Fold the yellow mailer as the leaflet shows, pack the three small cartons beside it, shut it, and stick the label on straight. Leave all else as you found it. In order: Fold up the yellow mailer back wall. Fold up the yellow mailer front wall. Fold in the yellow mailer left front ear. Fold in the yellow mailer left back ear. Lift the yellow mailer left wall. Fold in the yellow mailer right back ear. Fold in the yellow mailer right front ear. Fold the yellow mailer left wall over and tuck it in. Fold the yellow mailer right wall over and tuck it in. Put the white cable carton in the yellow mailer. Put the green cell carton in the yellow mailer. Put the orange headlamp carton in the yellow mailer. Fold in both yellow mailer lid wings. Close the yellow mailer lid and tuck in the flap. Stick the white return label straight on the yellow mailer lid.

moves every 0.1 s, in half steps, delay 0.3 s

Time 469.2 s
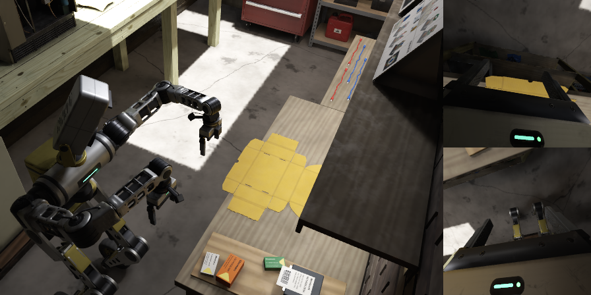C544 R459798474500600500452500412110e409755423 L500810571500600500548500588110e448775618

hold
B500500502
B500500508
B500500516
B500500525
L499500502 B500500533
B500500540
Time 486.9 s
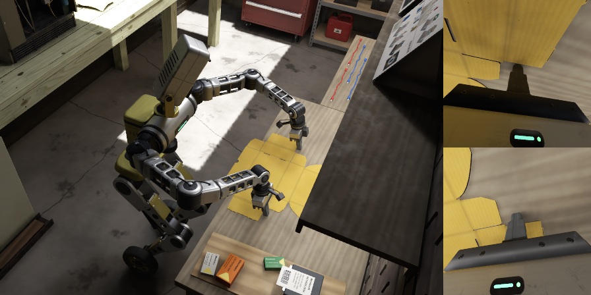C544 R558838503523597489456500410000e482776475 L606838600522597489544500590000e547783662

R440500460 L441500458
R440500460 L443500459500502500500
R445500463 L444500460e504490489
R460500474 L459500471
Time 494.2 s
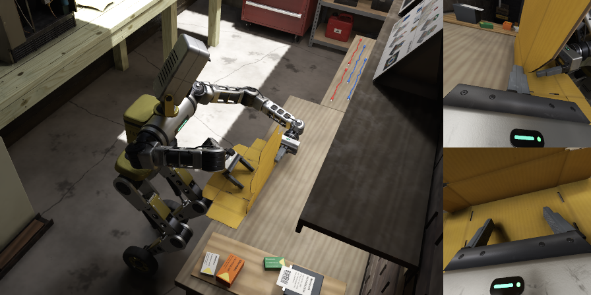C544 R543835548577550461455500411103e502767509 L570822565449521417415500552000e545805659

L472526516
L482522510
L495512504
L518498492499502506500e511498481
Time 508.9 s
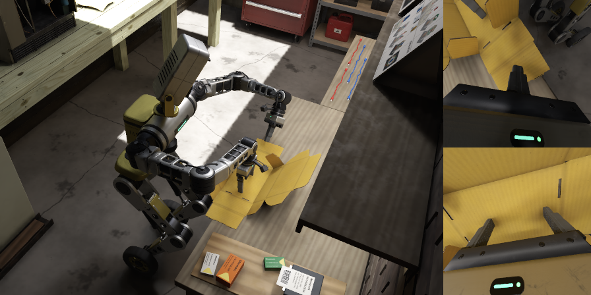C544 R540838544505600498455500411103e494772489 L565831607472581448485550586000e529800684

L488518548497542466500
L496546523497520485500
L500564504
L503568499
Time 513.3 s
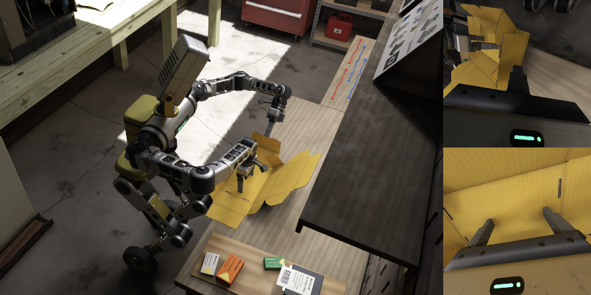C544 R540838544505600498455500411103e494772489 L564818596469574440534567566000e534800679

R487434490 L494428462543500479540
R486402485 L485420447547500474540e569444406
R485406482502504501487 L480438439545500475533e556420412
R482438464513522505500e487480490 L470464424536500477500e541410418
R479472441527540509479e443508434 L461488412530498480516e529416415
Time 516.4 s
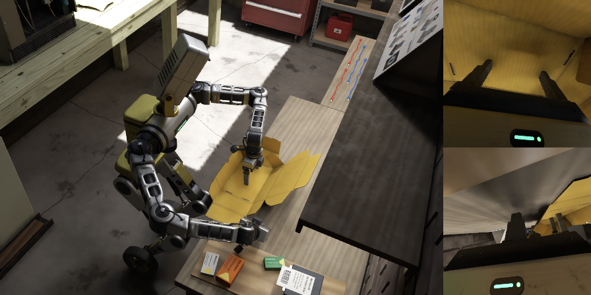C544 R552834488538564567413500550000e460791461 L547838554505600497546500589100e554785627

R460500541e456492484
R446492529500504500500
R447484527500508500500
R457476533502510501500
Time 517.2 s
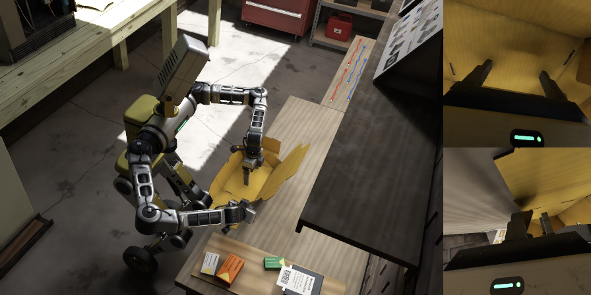C544 R540831508543564564417500555000e447786457 L547838554505600497546500589100e554785627

R528504556502510501500
R541514545500510500500e554486515
R547522535500512500500e553486520
R539524521500510500500
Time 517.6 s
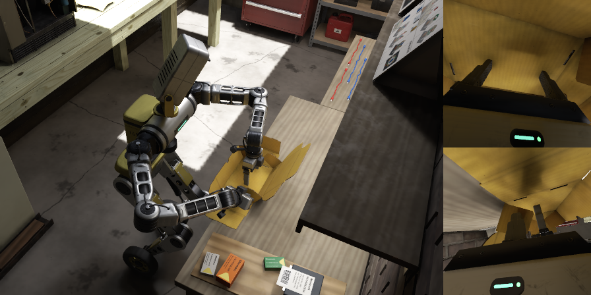C544 R541828521547564561421500561000e452783458 L547838554505600497546500589100e554785627

R526520506499506502500
R515508502500504500500
R499502497500500500500
R468484476500490500500
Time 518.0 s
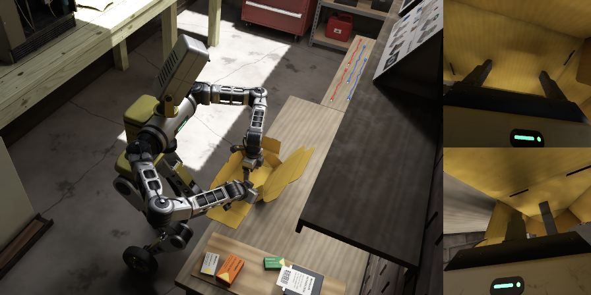C544 R550832528551564557426500567000e461781461 L547838554505600498546500589100e554786627

R439472450500482500500
R445484424500482500500
R459502411502484501500
R440504428502492501500
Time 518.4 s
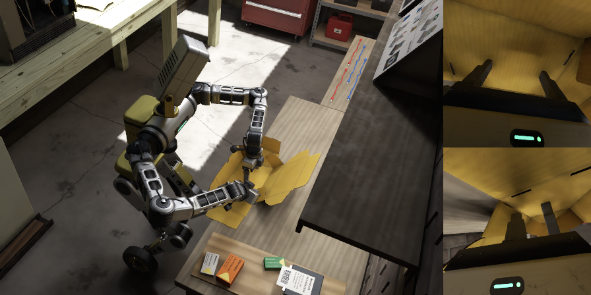C544 R546830524549564559423500564000e453782458 L547838554505600497546500589100e554785627

R409496458500504500500
R393496481500508500500e384490497
R392504499499506502500
R396514523
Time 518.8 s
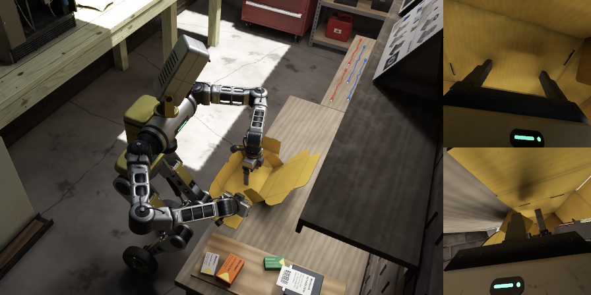C544 R535829509544564563418500557000e441786456 L547838554505600498546500589100e554785627

R400522544
R407524557502500501500
R420524562
R469522568
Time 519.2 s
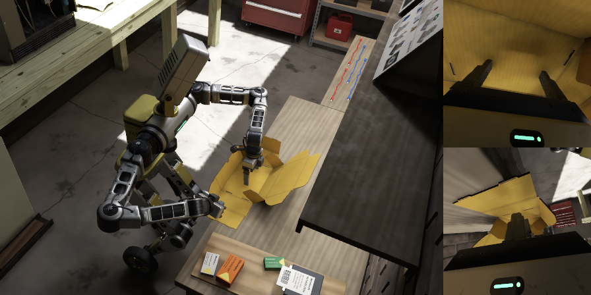C544 R508830510547565560421501561000e411785459 L547838554505600497546500589100e554785627

R523514567
R552502530501496503500
R558490488500494500500
R562482474500490500500
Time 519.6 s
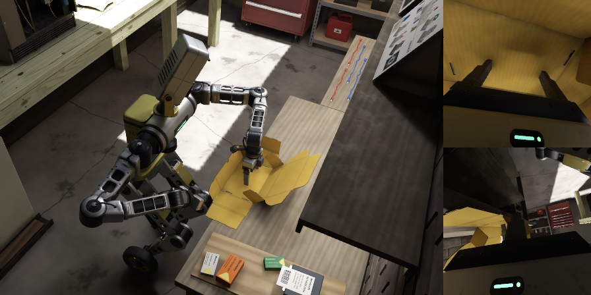C544 R496835525547564560421501561000e410786459 L547838554505600497546500589100e554785627

R565480485500488500500e567492488
R565480503500488500500
R562484520500488500500
R553492540500486500500
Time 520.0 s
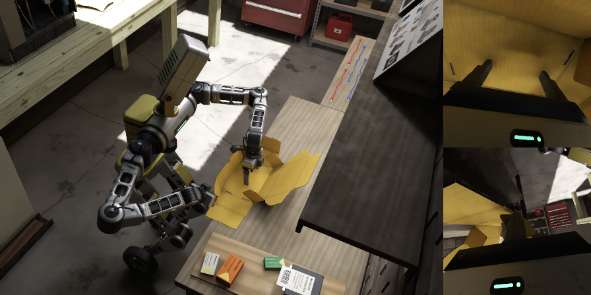C544 R509832524543564563417500556000e424786456 L547838554505600497546500589100e554785627

R539502556500484500500
R521510563500486500500
R503516562501486498500
R493516547501488498500e534502509
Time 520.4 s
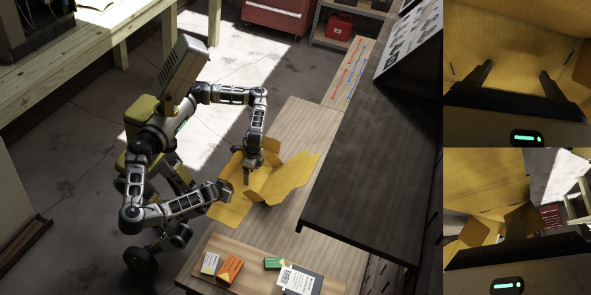C544 R521829531536565568412500547000e443786456 L547838554505600497546500589100e554785627

R490514529500492500500
R494508515
R499502497
R505490456500510500500
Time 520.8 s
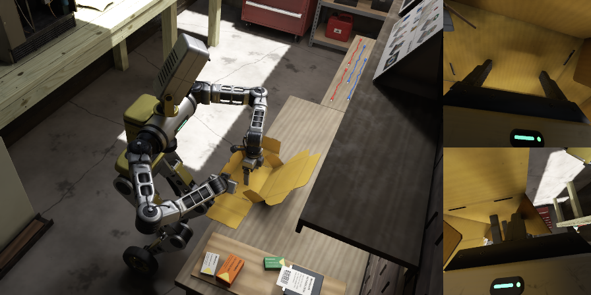C544 R522832542529564571407500538000e451786458 L547838554505600497546500589100e554785627

R505480417500522500500
R476486410500524500500
R453496422503522499519
R469480442510514494500
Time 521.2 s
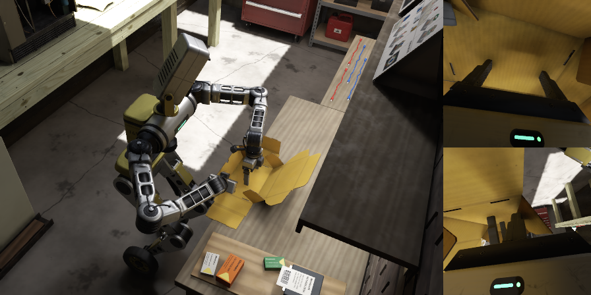C544 R521831537533564569409500542000e443786456 L547838554505600497546500589100e554785627

R500456461518504490540
R518444469521500487500
R525446477524500486530
R538454490525502485500
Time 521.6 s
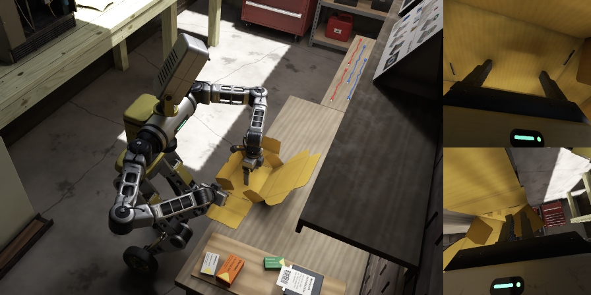C544 R515826522544559567416501554034e425786456 L547838554505600497546500589100e554785627

R553462505526506483531
R559470518526506483500
R560478528526506483511
R558492551520504486500e556524500
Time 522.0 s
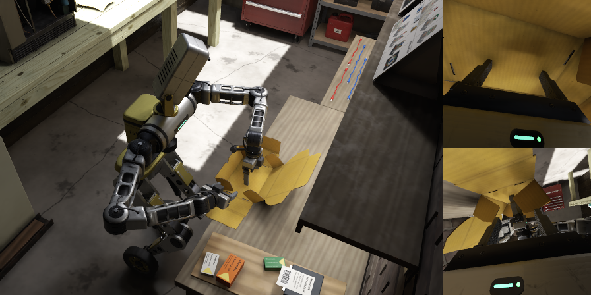C544 R522815518550541576417500555085e426787456 L547838554505600497546500589100e554785627

R552504565512502491500
R531506546507502495500
R510504515
hold
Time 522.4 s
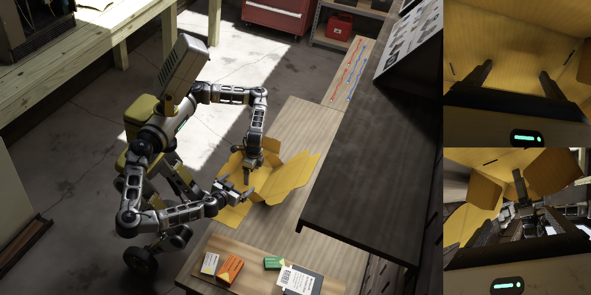C544 R534811527556521580418500558110e439793456 L547838554505600497546500589100e554785627

hold
hold
hold
hold
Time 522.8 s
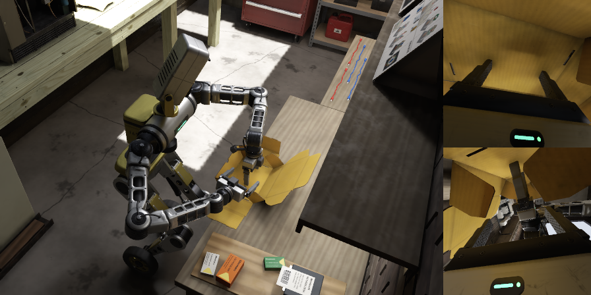C544 R537812531557519580419500559110e440794456 L547838554505600497546500589100e554785627

R501504498
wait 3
R503514499
R502524501
R502524501
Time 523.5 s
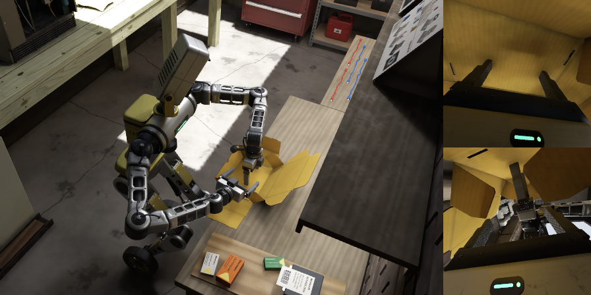C544 R536812531557519580419500559110e440794456 L547838554505600497546500589100e554785627

R500518500
R497512501
R494512503499500502487
R493514505
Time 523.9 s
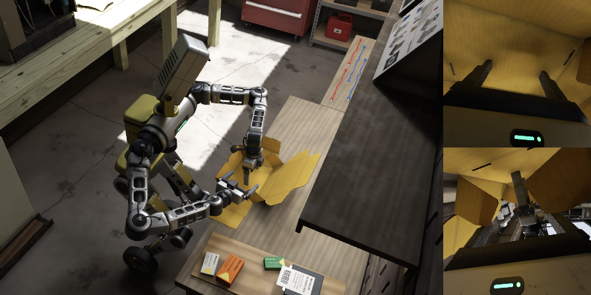C544 R536816531558519580419500559110e440797457 L547838554505600497546500589100e554785627

R493514505501498503487
R497516501
R500514500502500504479
R501518498
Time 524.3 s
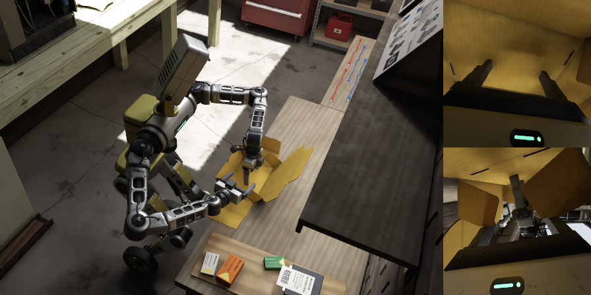C544 R534817532557519580419502558084e439797457 L547838554505600497546500589100e554785627

R503518499501500503480
R503522499
R502520501500500500480 L500512500
R500526500 L499464502
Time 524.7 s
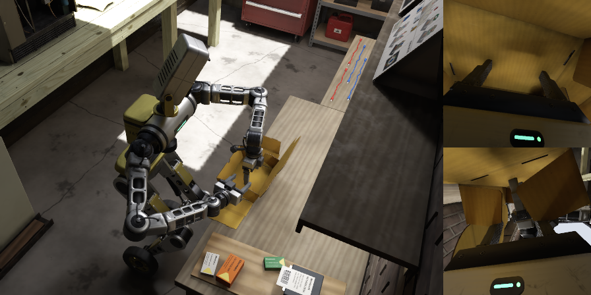C544 R534819532557519580419500558042e439798457 L547838554505600497546500589100e554785627

R500524500499500502485 L498406503
R500522500499500502500 L500372507
L504374516498500503473
L519392543486500512500
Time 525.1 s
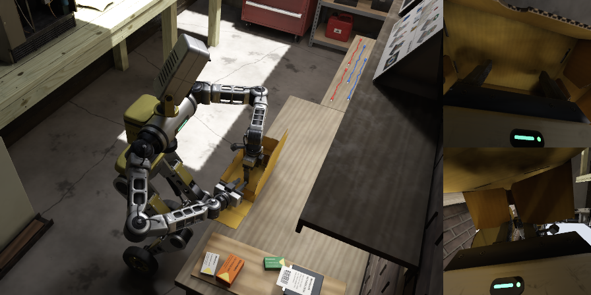C544 R534822532557519580419500558007e439800457 L546831554505600498546500589100e554784627

L536414570471500522474
L548444588460500528500
L554470597459498527493e470536638
L558496599456494523500e453546639
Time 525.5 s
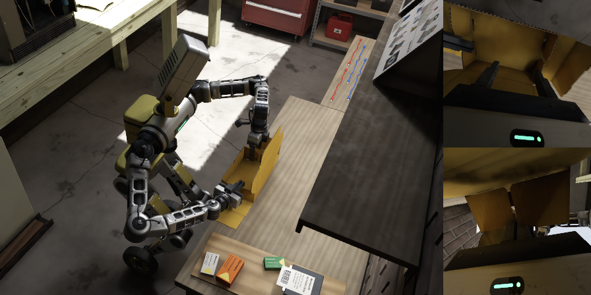C544 R534823532557519580419501558003e439800457 L550803564496599486545515588056e553773640

L561516598455490522493e442550626
L560530595452490523500e435542608
L555540583450490522500
L539560548454488519500
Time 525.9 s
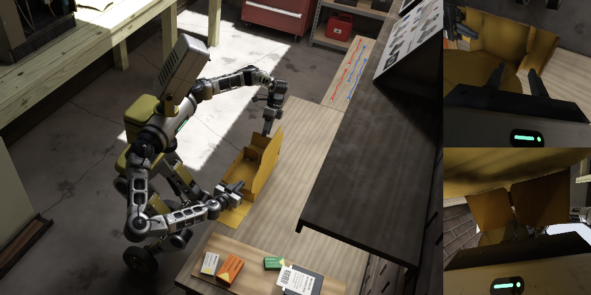C544 R535823532557519580419501558003e439800457 L563801586479586453536551578042e543783669

L521580512459490515500
L509582493465492512500
L503574488471492511500
L501560487477494507500
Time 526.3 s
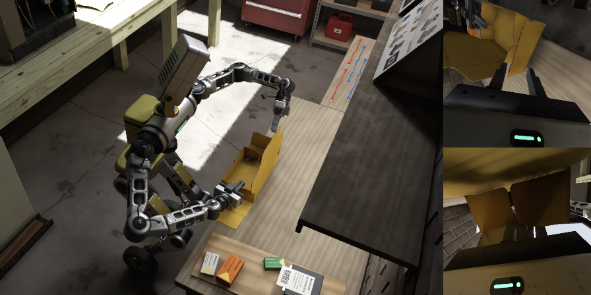C544 R535823532557519580419501558003e439800457 L571814597473560424520580556042e531791684

L500532493488498505500
hold
hold
hold
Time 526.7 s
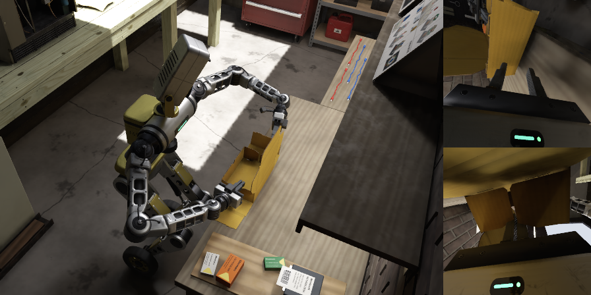C544 R535823532557519580419501558003e439800457 L572826595473544414513590542042e529796685

hold
hold
L500500500
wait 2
L493506489503500499500
L486510476504500498500
L481500468497500501500
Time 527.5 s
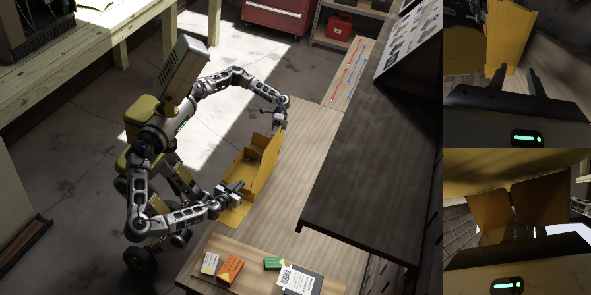C544 R535823532557519580419501558003e439800457 L572826595473544414513590542042e529795685

L483486467488500505500
L484480465484500504500
L482480464486500504500
L482482464497504501500
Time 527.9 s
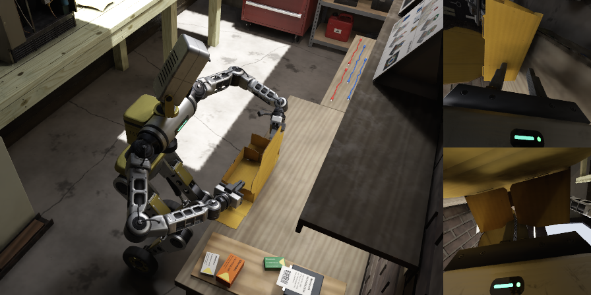C544 R535823532557519580419501558003e439800457 L568825589473542413512591540042e530797684

L483486462511506497500
L482490464523508493500
L483494467529508489500
L484498468532508484500
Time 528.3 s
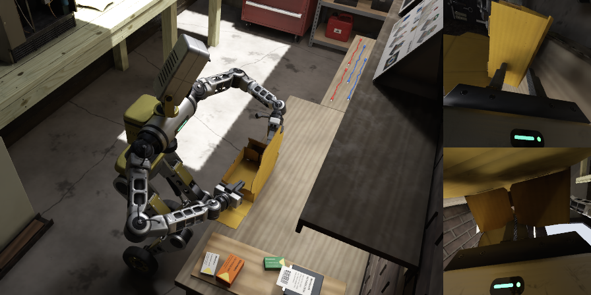C544 R535823532557519580419501558003e439800457 L564822582471538412512592536042e531798683

L486500469532512481500
L488502472531514479500
L491504476530512476500
L492508482528506472500
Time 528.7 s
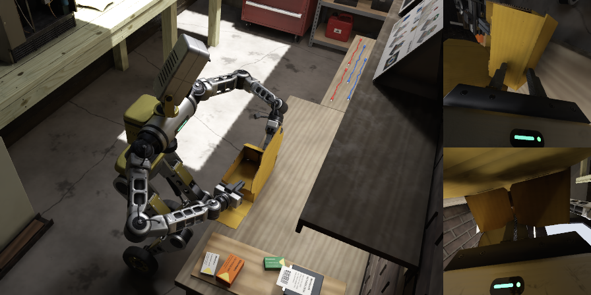C544 R535823532557519580419501558003e439800457 L561820575471560425524580555042e537795677

L495512488527500470500
L499514495527496470500
L499514497525494469500
L499514497522492467500
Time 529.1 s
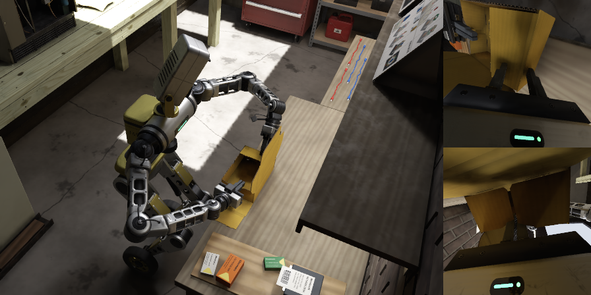C544 R535823532557519580419501558002e439800457 L559822570483582445544556570042e544790667

L499516497522492467500
L499518497520492465500
L500520500519490464497
L502522501515488462500
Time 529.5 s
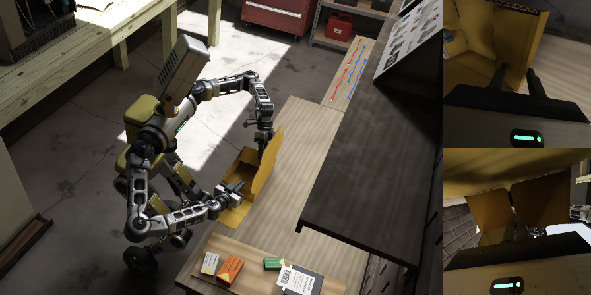C544 R535823532557519580419501558002e439800457 L559824569508592461550530581042e547787662

L502526501514488464500
L500538500511490474503
L500544500506494482500
L500532500504498493500
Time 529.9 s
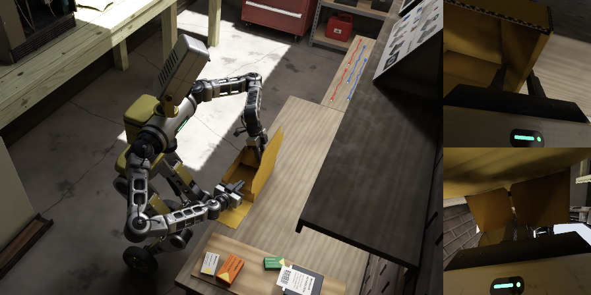C544 R535823532557519580419501558002e439800457 L558828569537589473548506587039e550786655

L502512501503498499482
L505500507
L508498514500500500490
L509498519503500499490
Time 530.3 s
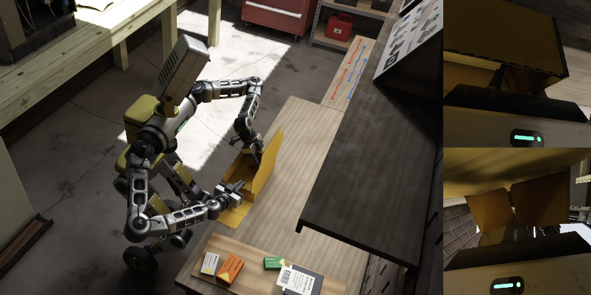C544 R535823532557519580419501558002e439800457 L559834569545586477545500589030e551788652

L510498518504500500490
L507500511504500500490
L503502506503500499490
L502502504504500498491
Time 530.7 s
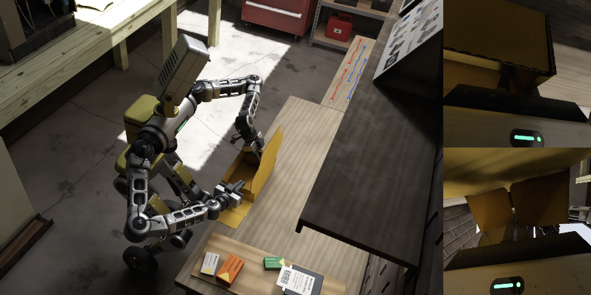C544 R535823532557519580419501558002e439800457 L560833572544586475546502589022e549788655

L502500501505500499492
L500500500503500499493
L499500497502500501495
L499500497500500500495
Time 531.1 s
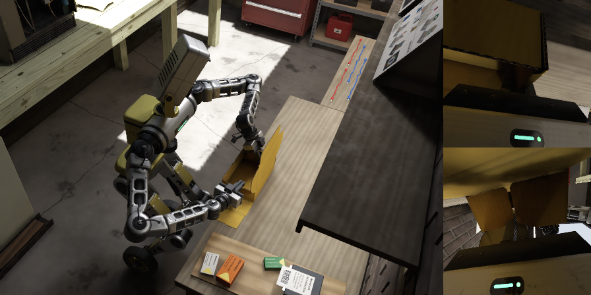C544 R535823532557519580419501558003e439800457 L560833573544586477546500589009e549788657

hold
hold
L499514497
L499526497
L499532497
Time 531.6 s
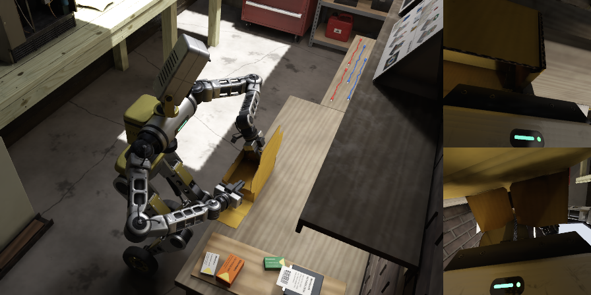C544 R535823532557519580419501558003e439800457 L560833573545586477546500589009e549788656

L499540497
hold
L499540497501500503507
hold
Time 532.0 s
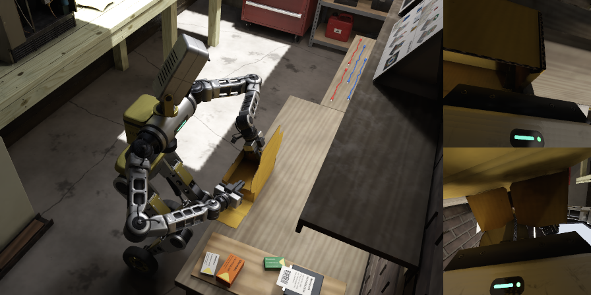C544 R534823532557519580419501558003e439800457 L560834573545586477546500589009e549788657

L501530498
L501514498
R501508498 L502502497
R499508495 L500500493
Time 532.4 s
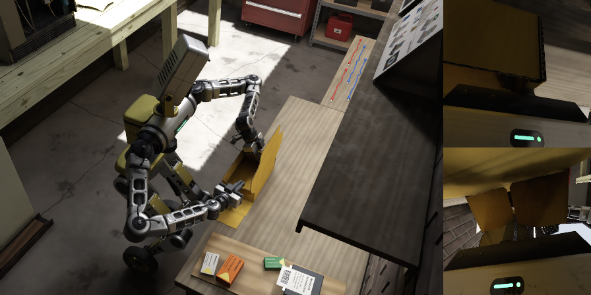C544 R534823532557519580419501558003e439801457 L560836573544587477546500589009e549789656

R497506489 L498500487498498499500
R496508486502498501500 L495500485
R496508486 L495500485
R496508486 L495500485498498499500
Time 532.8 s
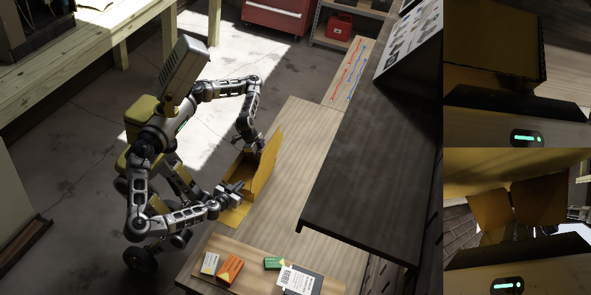C544 R534823531557519580419501558003e438801457 L560836573544587477546500589009e549789656

R496508486499500502500 L495498485498498499513
L495498488
L495494493
L490460501
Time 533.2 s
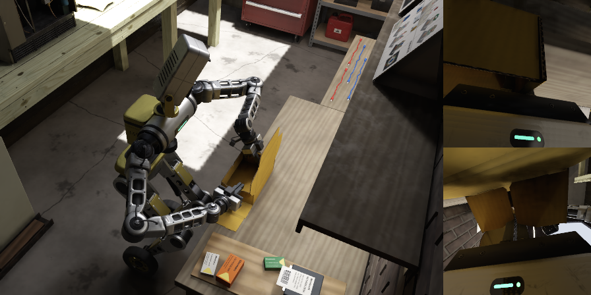C544 R533823528556519581418500557003e436800457 L558835570545587478545500589020e551789652

L482424508
L477410512
L478416510
L487450506
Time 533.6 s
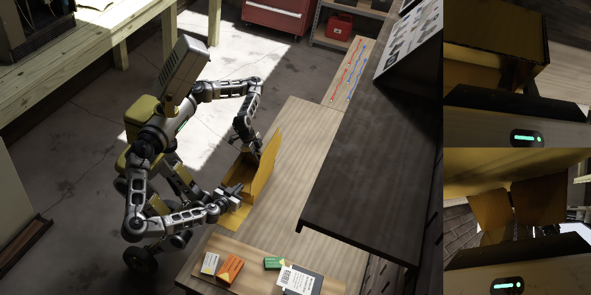C544 R533823528556519581418500557003e436800457 L556829569545586477545500589022e551787651

L497486501
hold
hold
hold
